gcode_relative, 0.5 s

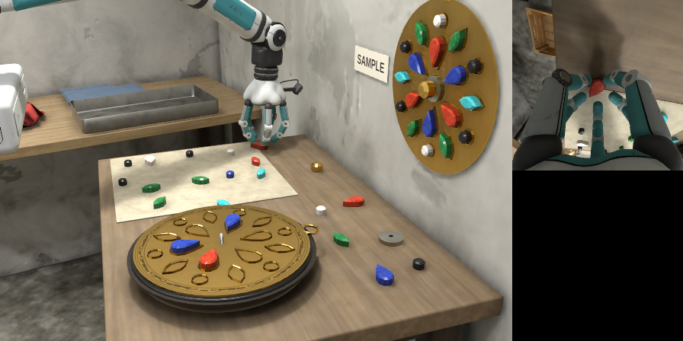R 691 306 32, -9 0 -100, -69 -72 6, 40, tips 0 -28 147, 27 -9 147, 16 22 147, -16 23 146, -26 -8 147. Base. Camera 258 -916 470, 30 88 -38, 94 -33 -3

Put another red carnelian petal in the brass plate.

G91 G1 X0.0 Y0.6 Z-16.2 A0.2 B0.4 C0.5 S30.0
M100 (thumb) 0.0 6.7 0.7
M100 (index) -5.5 1.4 0.2
M100 (middle) -3.1 -4.5 0.4
M100 (ring) 2.2 -3.8 1.2
M100 (little) 5.6 1.2 0.3
